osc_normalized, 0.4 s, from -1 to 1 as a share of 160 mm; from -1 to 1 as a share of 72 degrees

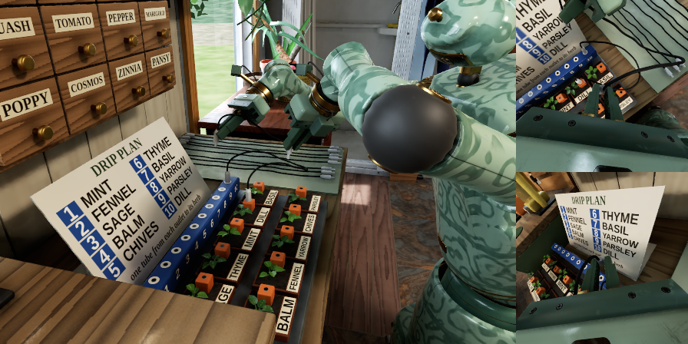R 712 -41 162, 63 58 -52, 57 -80 -19, 11. L 538 30 170, 46 -34 -82, -81 -53 -24, 11. Base. Camera 527 769 463, 10 -89 -44, -99 -11 -1

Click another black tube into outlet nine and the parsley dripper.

[-0.002, 0.001, 0.002, 0.000, 0.000, 0.000, 1.00, -0.002, 0.001, 0.001, 0.000, 0.000, 0.000, 1.00, -0.288, 0.122, 0.023]
